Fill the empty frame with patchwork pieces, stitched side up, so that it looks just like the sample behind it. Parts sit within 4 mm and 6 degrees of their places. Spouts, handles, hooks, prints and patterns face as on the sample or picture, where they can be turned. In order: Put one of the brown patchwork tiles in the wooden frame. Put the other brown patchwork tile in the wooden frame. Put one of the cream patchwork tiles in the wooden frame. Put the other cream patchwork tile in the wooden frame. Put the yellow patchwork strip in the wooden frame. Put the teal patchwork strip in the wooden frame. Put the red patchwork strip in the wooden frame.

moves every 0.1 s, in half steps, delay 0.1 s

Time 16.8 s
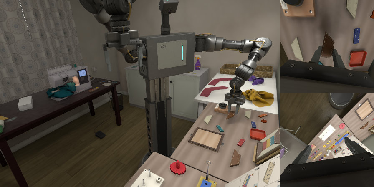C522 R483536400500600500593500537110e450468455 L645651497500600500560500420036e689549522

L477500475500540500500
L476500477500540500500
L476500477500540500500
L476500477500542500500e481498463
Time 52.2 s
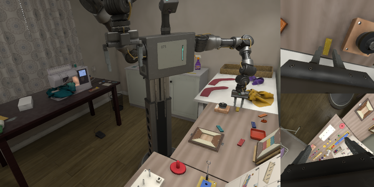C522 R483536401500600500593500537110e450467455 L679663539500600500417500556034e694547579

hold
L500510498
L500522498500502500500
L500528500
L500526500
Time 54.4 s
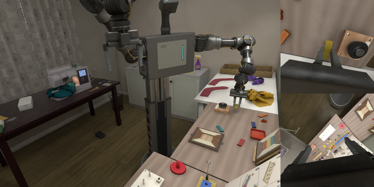C522 R483536401500600500593500537110e450467455 L668657530500600499417500556022e696549567

L411492417
L410498419e484526350
L408500418500502500500e472526345
L408500418
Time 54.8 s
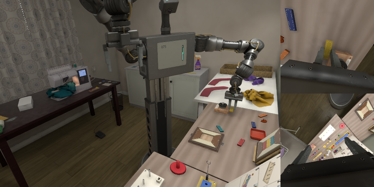C522 R483536400500600500593500537110e450468455 L650655513500600500418500557022e693555539

L408500418
L410500419
L410500419
L410498421e423508378
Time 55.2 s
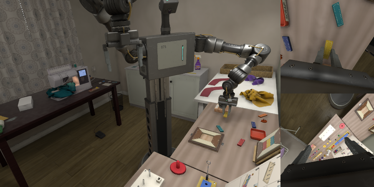C522 R483536400500600500593500537110e450468455 L632655496500600500418500557022e682559512

L410498419
L408498418
L408500418500502500500
L408500418
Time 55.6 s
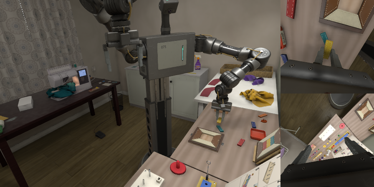C522 R483536400500600500593500537110e450468455 L614655480500600500418500557022e665561491

L410500419
L412502421
L421510429
L434520442
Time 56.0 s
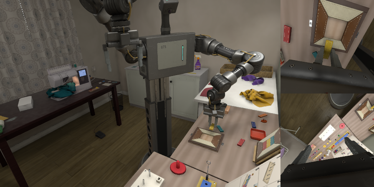C522 R483536400500600500593500537110e450468455 L596655464500600500418500558022e646562478

L457528461
L480530480
L495524495
L500514500
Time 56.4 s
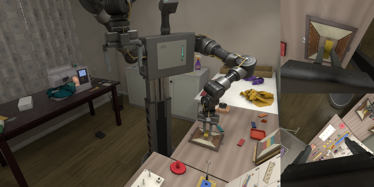C522 R483536400500600500593500537110e450468455 L588661457500600500418500558022e639566475

hold
hold
L500500500
hold
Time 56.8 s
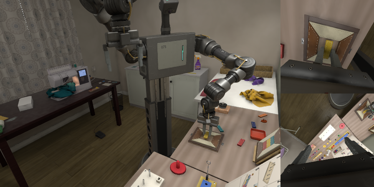C522 R483536401500600500593500537110e450468455 L588662457500600500418500558022e639567475

hold
hold
L502506502
L502512502498500500500
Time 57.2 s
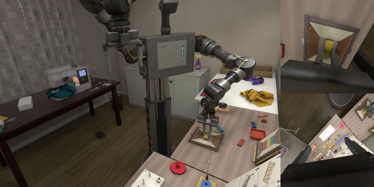C522 R483536401500600500593500537110e450468455 L588662457500600500418500558022e639567475

L502520502
L500522500
L500518500
L498512500
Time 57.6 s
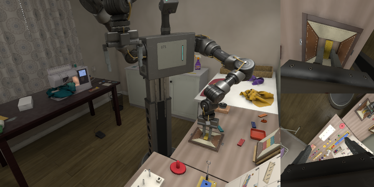C522 R483536400500600500593500537110e450468455 L588666457500600499418501558022e639569476

L500506500
L500504500500502502505
hold
L500500500500500500500
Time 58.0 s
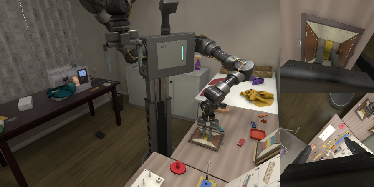C522 R483536400500600500593500537110e450468455 L588667457500600499419500559027e639570477

hold
L500498500
L500488502e501488496
L504476503500498500500e507478495
